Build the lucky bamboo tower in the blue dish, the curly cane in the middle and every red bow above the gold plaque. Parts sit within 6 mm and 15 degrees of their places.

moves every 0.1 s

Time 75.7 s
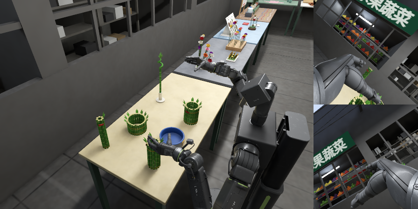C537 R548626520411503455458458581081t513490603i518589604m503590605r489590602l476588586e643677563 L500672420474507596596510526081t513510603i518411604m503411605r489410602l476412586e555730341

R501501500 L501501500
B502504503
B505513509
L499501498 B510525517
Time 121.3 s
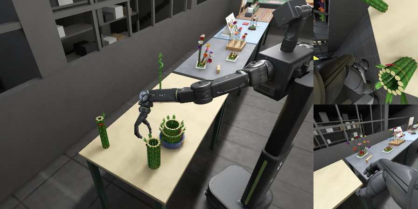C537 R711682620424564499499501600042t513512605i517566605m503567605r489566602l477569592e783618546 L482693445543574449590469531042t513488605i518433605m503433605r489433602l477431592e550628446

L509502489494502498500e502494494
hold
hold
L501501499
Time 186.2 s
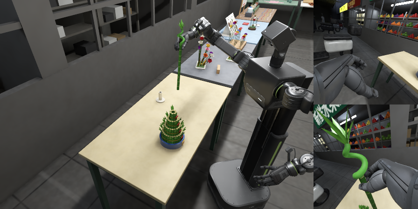C537 R531605527474556422405502533010t512526606i517548607m503549607r490563602l477565592e600619612 L618710395444564553569500573066t512500605i518422605m504421605r489421602l476420590e721644400

R481512432500493500500
R481516434499493500500
R483518438499494501500
R485519446499495501500
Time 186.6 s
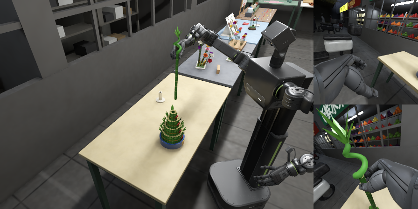C537 R525610506480557420403502525010t512526606i517548607m503549607r490563602l477565592e590615598 L618710395444564553569500573066t512500605i518422605m504421605r489421602l476420590e721644400

R488518455
R491515467500498500500e488500474
R494512478500498500500e492500482
R497507488e496499490
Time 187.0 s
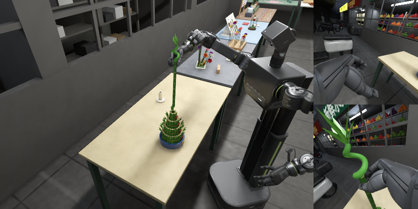C537 R522614495483557420403502523010t512526606i517548607m503549607r490563602l477565592e585616589 L618710394444564553569500573066t512500605i518422605m504421605r489421602l476420590e721644400

R499504495
hold
hold
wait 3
R502500502
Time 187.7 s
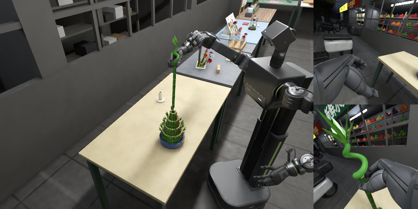C537 R521615494483557419403502522010t512526606i517548607m503549607r490563602l477565592e585616588 L618710395444564553569500573066t512500605i518422605m504421605r489421602l476420590e721644400

hold
hold
hold
hold
R502509501
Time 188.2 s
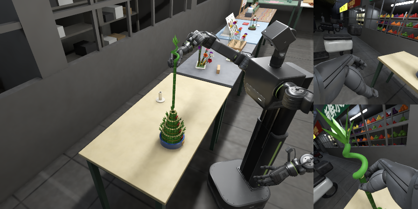C537 R522615494483557419403502522010t512526606i517548607m503549607r490563602l477565592e585616588 L618710395444564553569500573066t512500605i518422605m504421605r489421602l476420590e721644400

R503517501
R503520501
R502518501
R501512501
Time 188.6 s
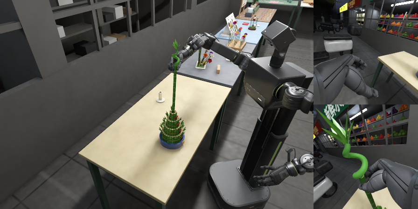C537 R522620494483556419403502522010t512526606i517548607m503549607r490563602l477565592e584618589 L618710395444564553569500573066t512500605i518422605m504421605r489421602l476420590e721644400

R501507501
hold
hold
hold
hold
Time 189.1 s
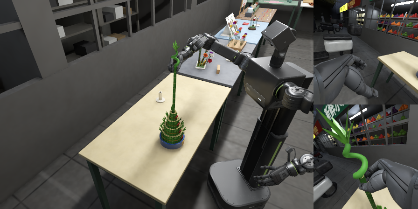C537 R522622494483557419403502522010t512526606i517548607m503549607r490563602l477565592e584619590 L618710395444564553569500573066t512500605i518422605m504421605r489421602l476420590e721644400

hold
R501501501
R501502501
R500502501
R500502501
R500502502
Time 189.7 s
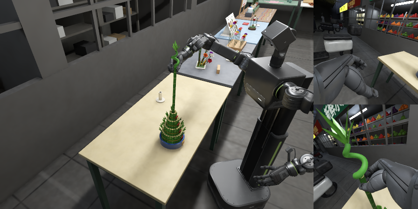C537 R522622494483557419403502522010t512526606i517548607m503549607r490563602l477565592e584619590 L618710395444564553569500573066t512500605i518422605m504421605r489421602l476420590e721644400

hold
R501502501
R501504501
R501506501
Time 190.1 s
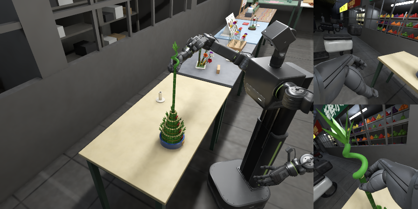C537 R522623494483557419403502522010t512526606i517548607m503549607r490563602l477565592e584619590 L618710395444564553569500573066t512500605i518422605m504421605r489421602l476420590e721644400

R501507501
R501507501
R501507501
R501507501
